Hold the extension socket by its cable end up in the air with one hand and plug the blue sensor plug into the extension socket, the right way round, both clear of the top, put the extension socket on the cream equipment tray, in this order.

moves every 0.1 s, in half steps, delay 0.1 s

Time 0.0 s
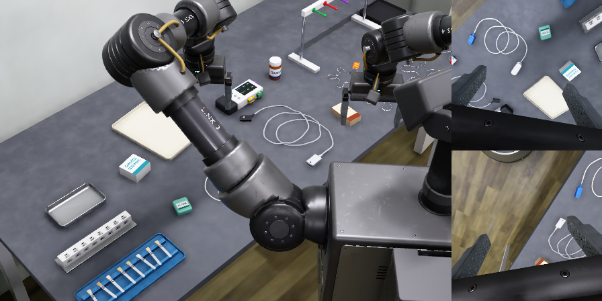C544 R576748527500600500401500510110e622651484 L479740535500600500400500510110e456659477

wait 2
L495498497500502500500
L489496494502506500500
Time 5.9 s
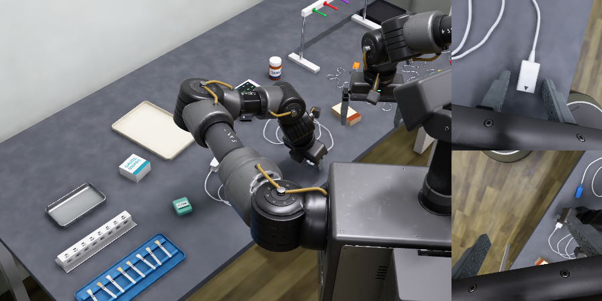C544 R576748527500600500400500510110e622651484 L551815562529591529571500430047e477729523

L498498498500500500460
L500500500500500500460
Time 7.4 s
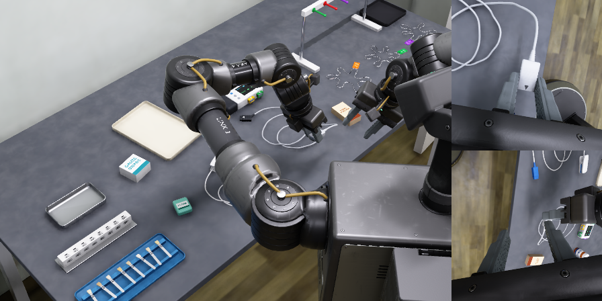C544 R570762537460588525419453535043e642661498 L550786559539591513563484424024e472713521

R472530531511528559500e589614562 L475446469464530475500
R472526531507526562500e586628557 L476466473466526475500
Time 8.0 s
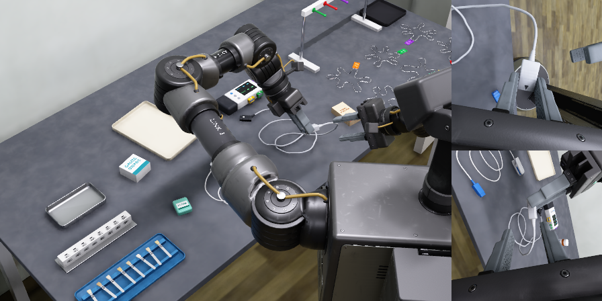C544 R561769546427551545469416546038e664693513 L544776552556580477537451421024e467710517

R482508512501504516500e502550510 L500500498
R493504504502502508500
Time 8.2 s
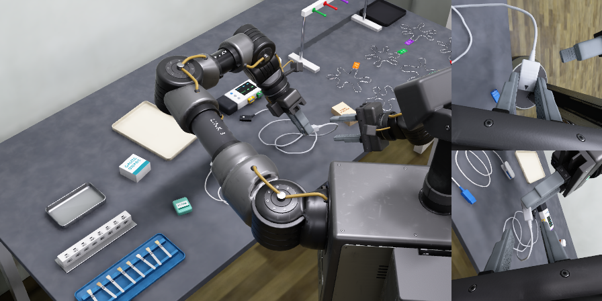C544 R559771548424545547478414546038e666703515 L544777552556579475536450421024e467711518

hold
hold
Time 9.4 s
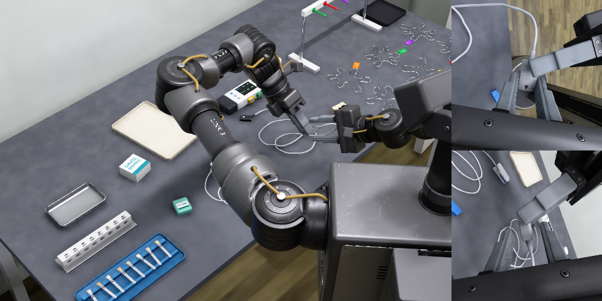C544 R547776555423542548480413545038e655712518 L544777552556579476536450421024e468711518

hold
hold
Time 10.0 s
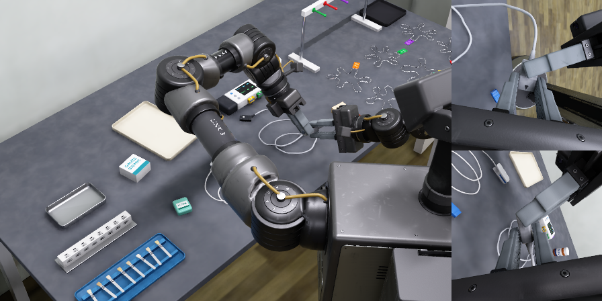C544 R546777555423543547481413546015e654713518 L544777552556579476536450421024e468711518

hold
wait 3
L500500500500500500518
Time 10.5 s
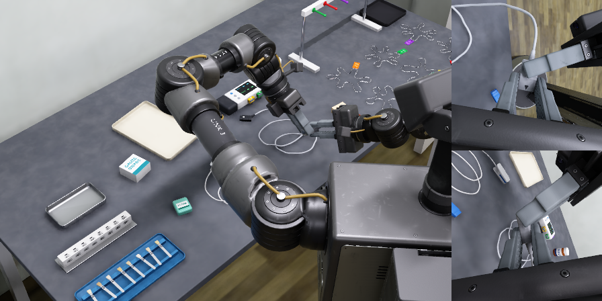C544 R546777555423543547480414546014e654713518 L544777552556579475536450421024e468711518

hold
hold
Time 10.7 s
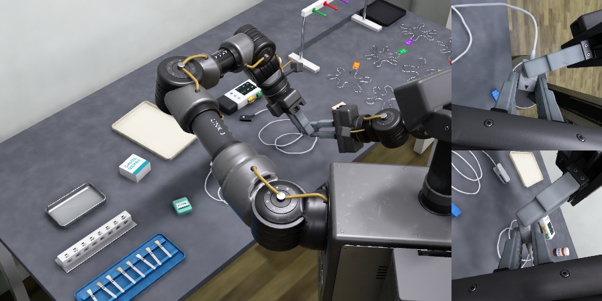C544 R546777555423543547480414546014e654713518 L544777552556579475536450421034e468711518

hold
L490488500
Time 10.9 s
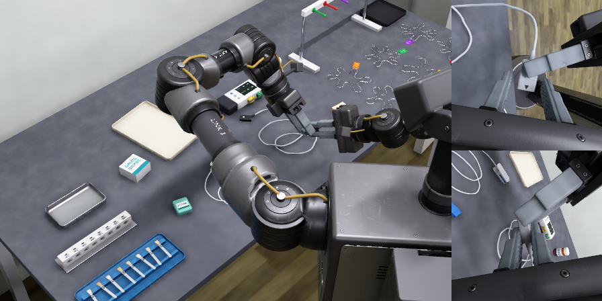C544 R546777555423543547481414546014e654713518 L544777552556579475536450421042e468711518

L474468502
L459458499502490508500
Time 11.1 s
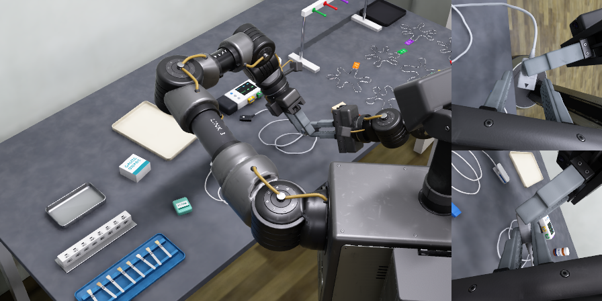C544 R547777555423543547481414546014e654713518 L543775552556579475536450421042e468710518

L454472486506478525500
L459498470510466537500
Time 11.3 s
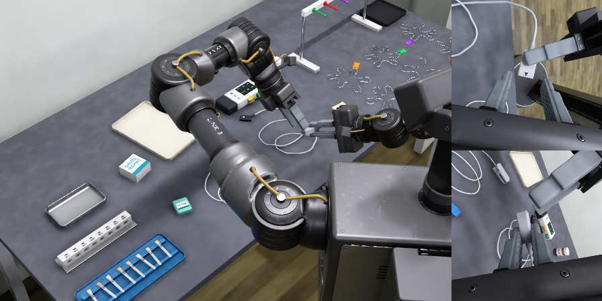C544 R547777555423543547481414546014e654713518 L539771552554581478541452423042e465708516

L466522456513460542500
R500500498493502504500 L473546451515456540500
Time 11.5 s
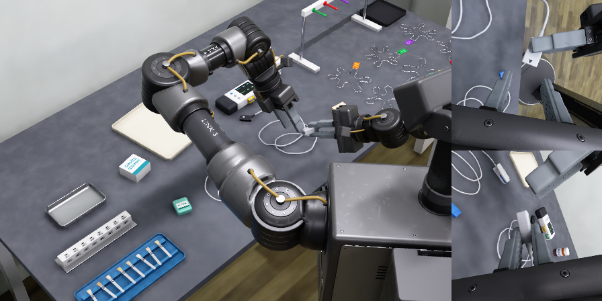C544 R546777555423543547481414546014e654713518 L534772549544589488557462427042e462705513

R499500496480502511500 L481566449518458537500e493504495
R499500496465504518500 L487586452520458535500e515510513
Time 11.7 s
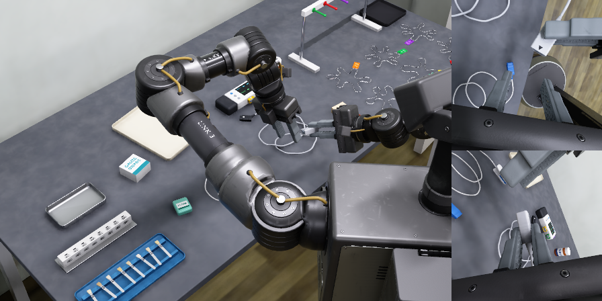C544 R546777555423543547482415549014e654713518 L532777544533594499572474435042e459705511

R501500496453504521500 L492594463521458532500
R501500494447506522500 L496592474518464525500
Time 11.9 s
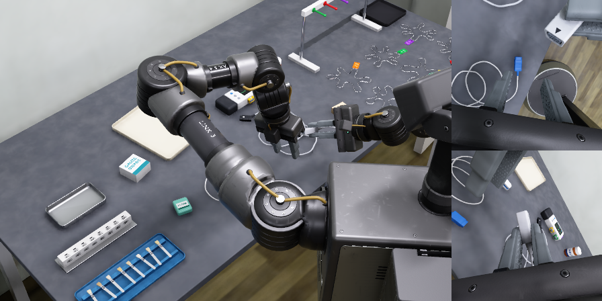C544 R546777554420544542489421560014e656715518 L531786539521597510583488445042e459706511

R498500492445506520500 L499584488512478516500
R498500490443506519500e510518500 L499562496506490507500
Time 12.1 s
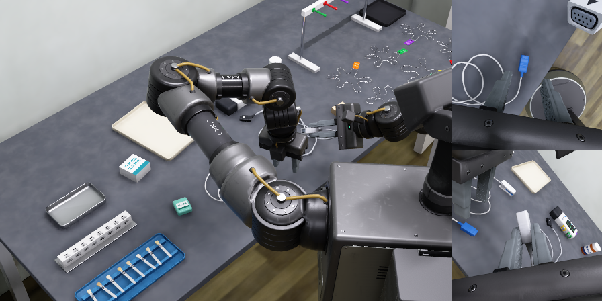C544 R546777554418545535496433574014e658717518 L531795537512598517589498455042e464709515

R498500490442506517500e510514498 L500532498e510518508
R498500490444506514500e507514496 Le502504502
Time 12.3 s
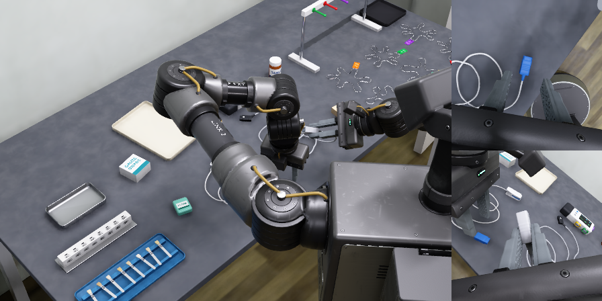C544 R546777553416546528501450586014e660719518 L530801537509598519590500457042e467713518

R500500490443506512500
R500496492441506511500
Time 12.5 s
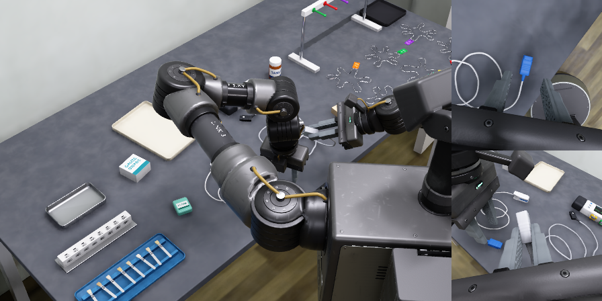C544 R546777552414547521505467594014e660720518 L530801536509598519590500457042e467714518

R500500490441506509500
R498502492440508507500
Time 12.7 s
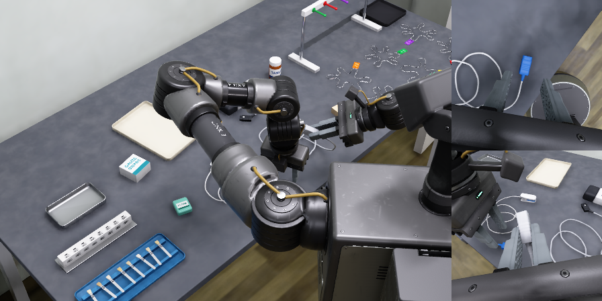C544 R546777551413547513508488599014e661722518 L531801536509598519590500457042e467714518

R500500492442508505500
R500500490441508503500
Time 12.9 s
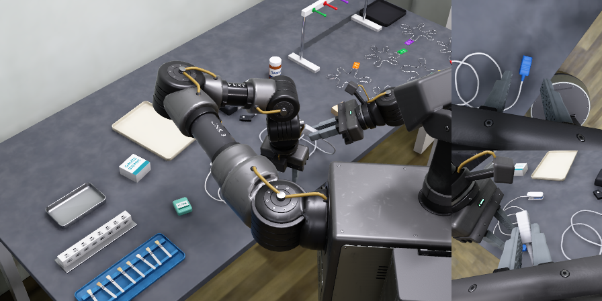C544 R546777550412547506511509599014e661724518 L530801537509598519590500457042e467714518

R500498490441506501500 L500500500
R500500490440506497500
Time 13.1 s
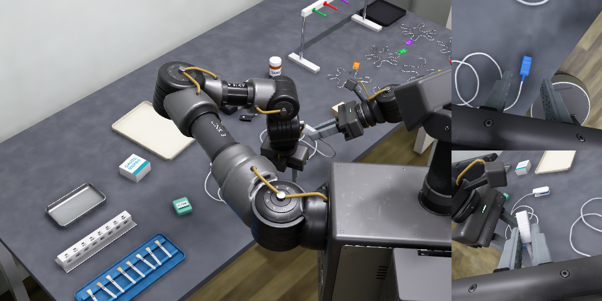C544 R546777549412547499514529595014e660726518 L531801536509598519590500457042e467714518

R500498492441506494500
R500498492441506494500
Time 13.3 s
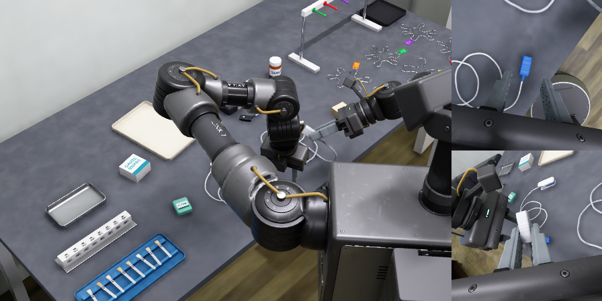C544 R546777548412547491516548587014e659728518 L530801537509598519590500457042e467714518

R500500490441506493500
R500500492443506490500
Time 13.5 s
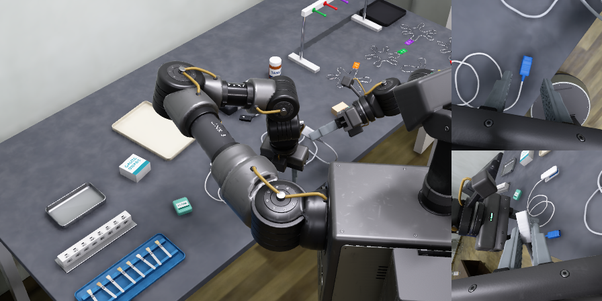C544 R546777547413546483519564574014e657729518 L530801537509598519590500457042e467714518

R500498492448506489500
R501500494455504489500
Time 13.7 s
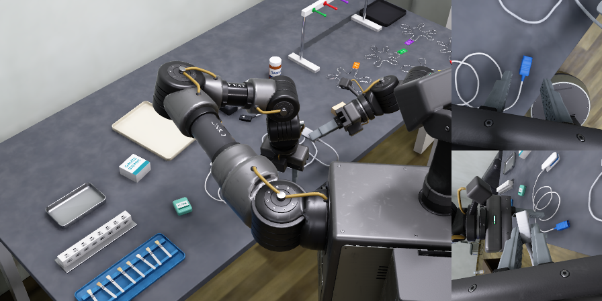C544 R546777547414545476523577560014e654731518 L530801537509598519590500457042e467714518

R501500494463504492500
R501500496476502493500
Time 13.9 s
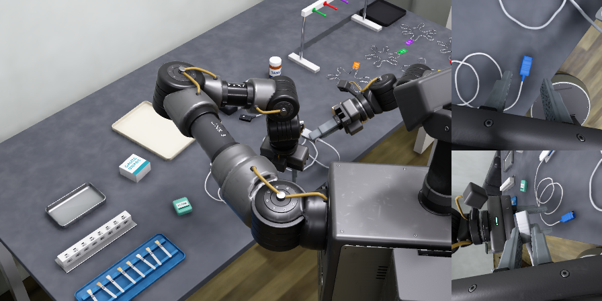C544 R546777546415544471527584548014e652731518 L530801537509598519590500457042e467714518

R502500498489500496500
hold
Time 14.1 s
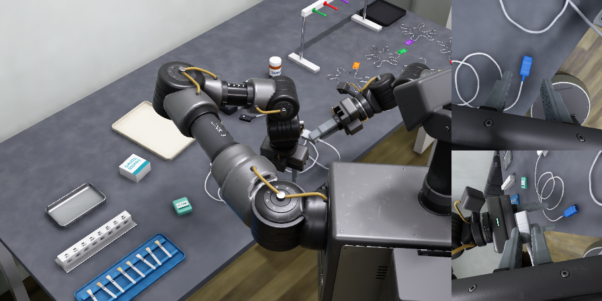C544 R546777546416543468529586541014e650732518 L530801537509598519590500457042e467714518

R500500500500500500500
R500498500
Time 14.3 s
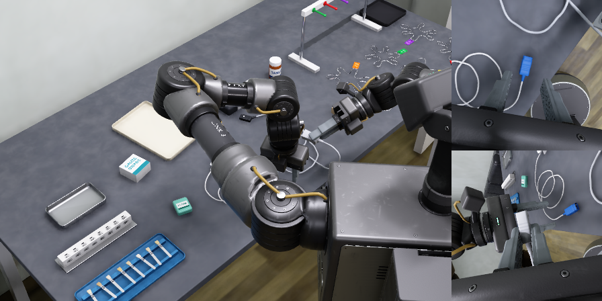C544 R546777545416543468529587541014e649731518 L530801537509598519590500457042e467714518

R500498500
L500502500
R500500500 L500520502
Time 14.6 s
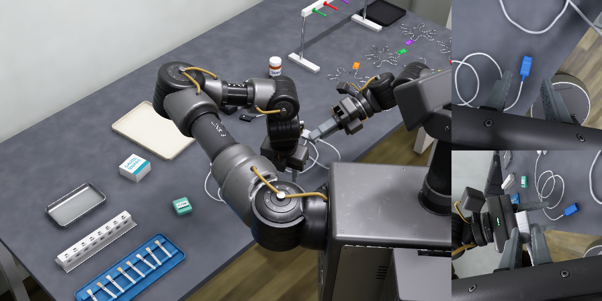C544 R546777545416543468529587541014e649731518 L530801537509598519590500457042e467714518

L501538506498500502500
L502548508
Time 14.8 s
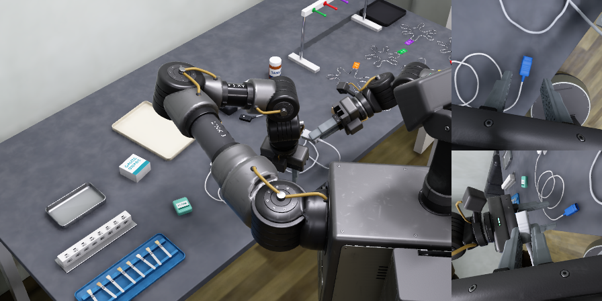C544 R546777545416543468529587541014e649731518 L530802537509598519590500457042e467715518

L504548509
L504540507
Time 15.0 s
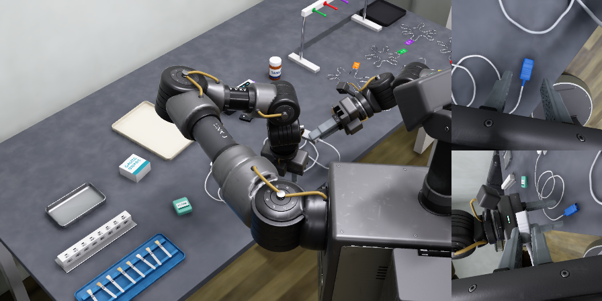C544 R546777546416543468529587541014e649731518 L531807538508598518590500457042e469718519

L503532505
L501524504
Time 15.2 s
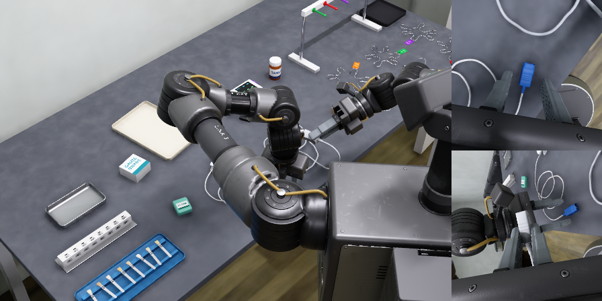C544 R546777546416543468529587541014e649731518 L531812538508598518590500457042e469722519

L500518502
L500510502
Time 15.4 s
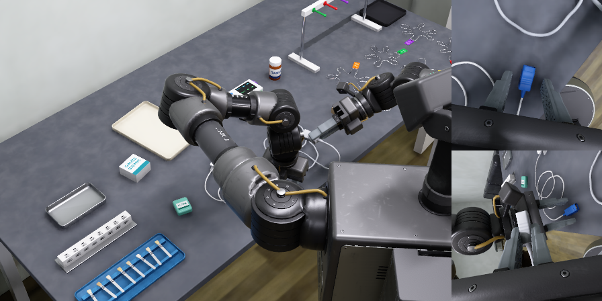C544 R546777545416543468529587541014e649731518 L531814539508598518590500457042e470724519

hold
hold
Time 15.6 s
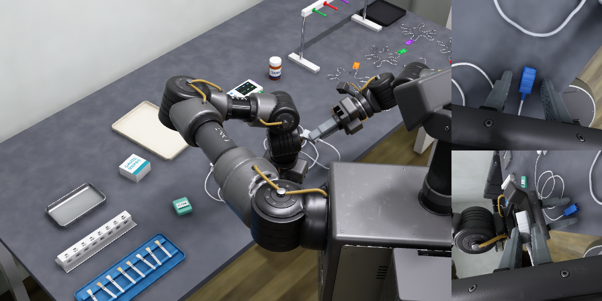C544 R546777546416543468529587541014e649731518 L531816539508598518590500457042e470725519

L500500500500500500460
L500500500500500500460
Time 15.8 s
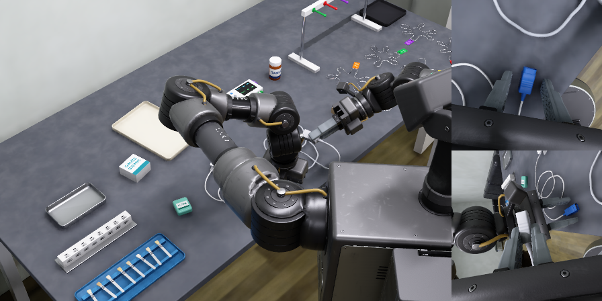C544 R546777545416543468529587541014e649731518 L531816539508598518590500457042e470725519

L500500500500500500462
hold
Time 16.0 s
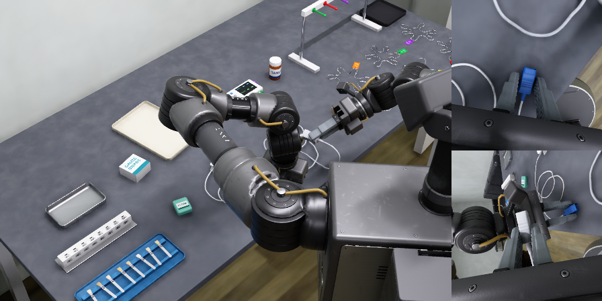C544 R546777546416543468529587541014e649731518 L531816539508598518590500457020e470725519

hold
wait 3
L500468500
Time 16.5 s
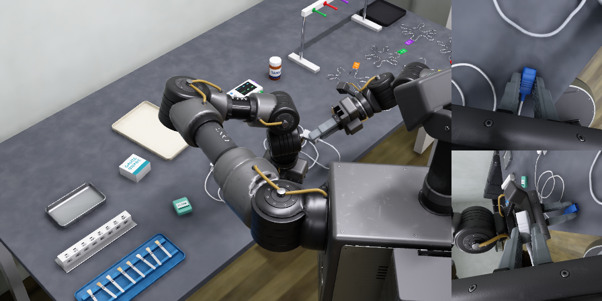C544 R546777546416543468529587541014e649731518 L531816539508598518590500457019e470725519

L500436500502502500500
L500410502504514499500
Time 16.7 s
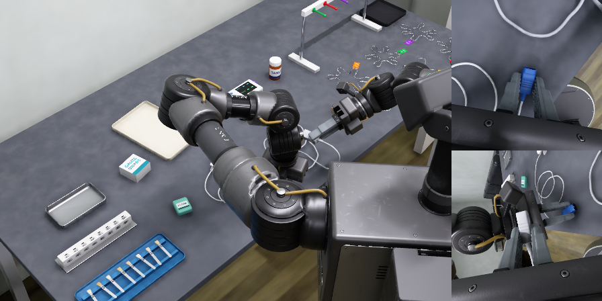C544 R546777546416543468529587541014e649731518 L531812539509598519590500457019e469724519

L500410502504526499500e482434485
L502416508506542501500e478442482
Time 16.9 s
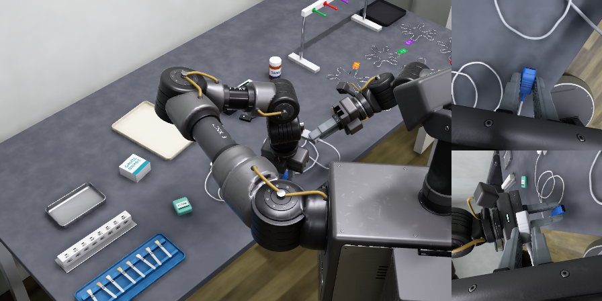C544 R546777546416543468529587541014e649731518 L531803539510598520587501451019e468718518

L500432510508552500500e471460478
L499442515512558499500e468470474
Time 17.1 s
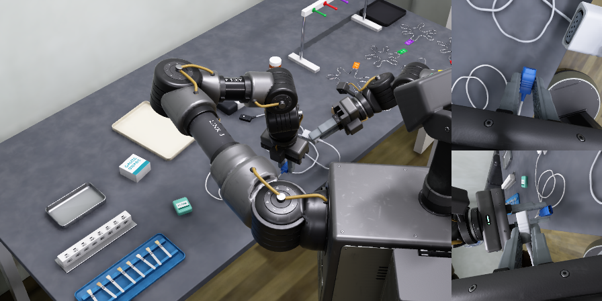C544 R546777545416543468529587541014e649732518 L531795540513597520579502439019e466712517

L498448517514558499500e465478473
L498454521515558501500
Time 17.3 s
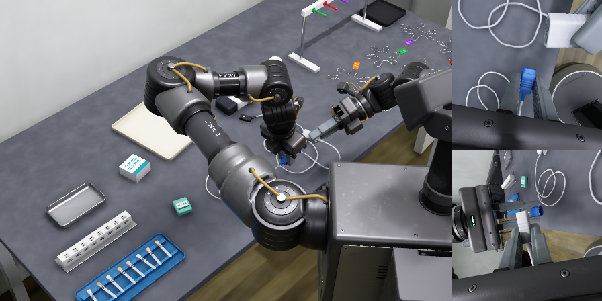C544 R546777546416543468529587541014e649731518 L531789542517596521565505424019e463709514

L499460523516556500500
L498466527516556500500
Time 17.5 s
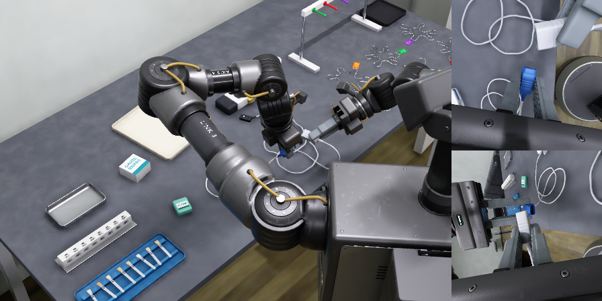C544 R546777545416543468529587541014e649731518 L531785544521595522549510413019e460707512

L496470528518556500500
L496474529521556502500
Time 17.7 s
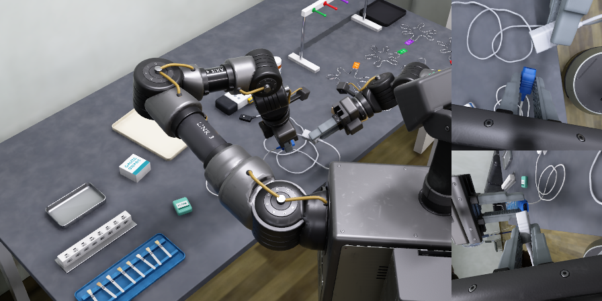C544 R546777546416543468529587541014e649731518 L531782547526594523531515406019e457706510

L498478529523556501500
L501482531523556501500
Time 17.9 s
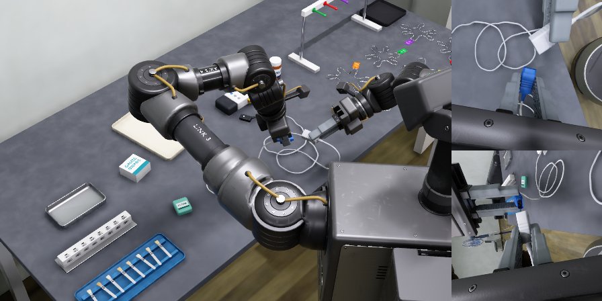C544 R546777546416543468529587541014e649731518 L530779550531592525508524403019e454707507

L502486528523556503500e487500488
L506490525525554503500
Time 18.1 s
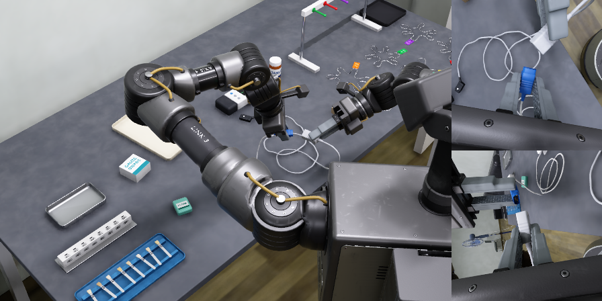C544 R546777545416543468529587541014e649731518 L530777552535590526494530405019e453707506

L509494521527552502500
L513496513525550503500
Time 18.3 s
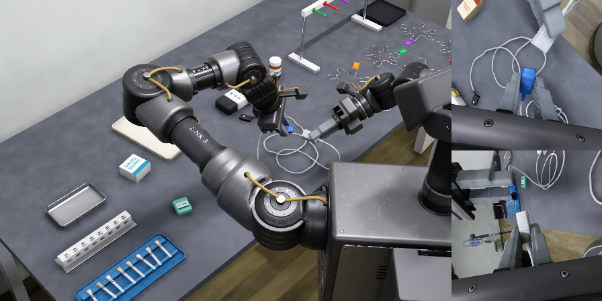C544 R546777546416543468529587541014e649731518 L531777555538588527476537410019e452707506

L516498507525546503500
L520502500519534502500
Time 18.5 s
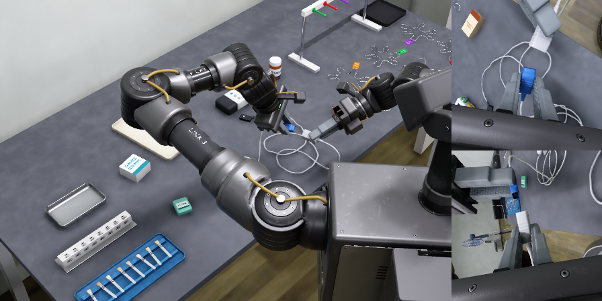C544 R546777546416543468529587541014e649731518 L532776556542586528461545419019e451708505

L523504493513522501500
L519502492
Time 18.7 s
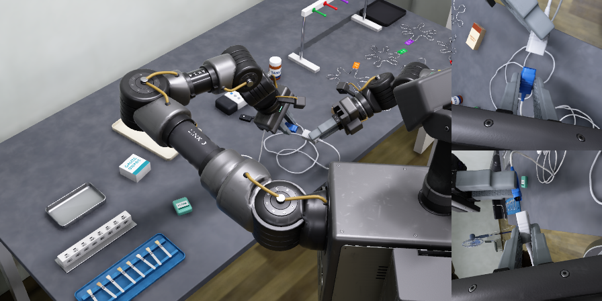C544 R546777546416543468529587541014e649731518 L534777556545585528453549427019e451709505

L509500496502504500500
hold
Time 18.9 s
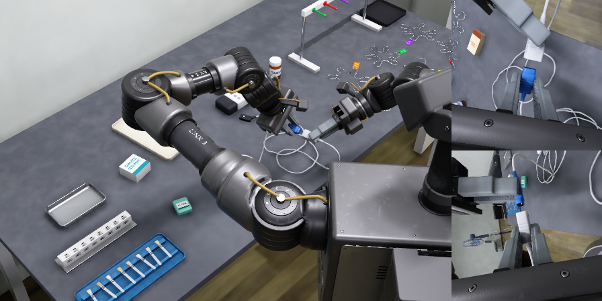C544 R546777546416543468529587541014e649731518 L536777555545585528450550429019e451710505

hold
hold
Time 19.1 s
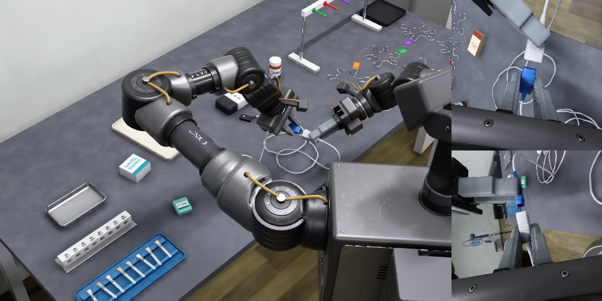C544 R546777546416543468529587541014e649731518 L536777555546584528450550429019e451710505

L505500493502500502500
L510500488
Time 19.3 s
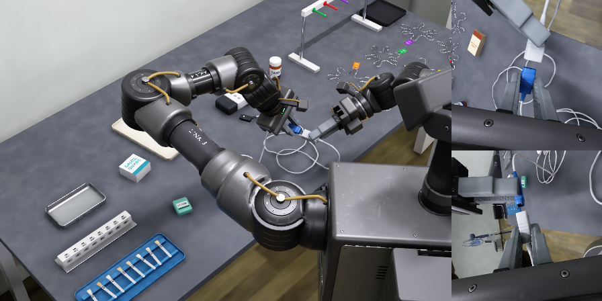C544 R546777546416543468529587541014e649731518 L536777555546584528450550429019e451710505

L510498490502498502500
hold
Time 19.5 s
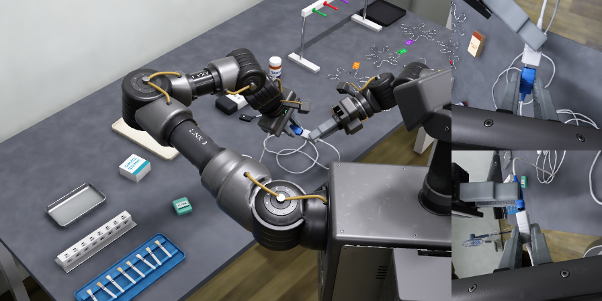C544 R546777546416543468529587541014e649731518 L537777554545584529450551430019e452710505

hold
hold
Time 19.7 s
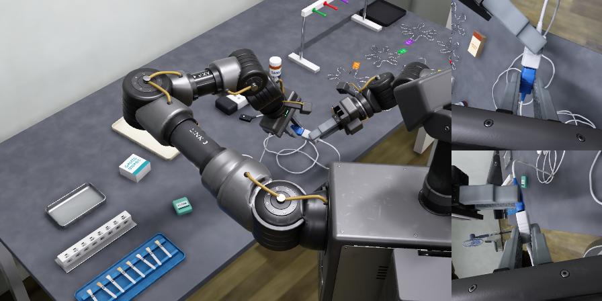C544 R546777546416543468529587541014e649731518 L537777554545584530450551430019e452709506

L502500500500500502500
L504500499
L505500497
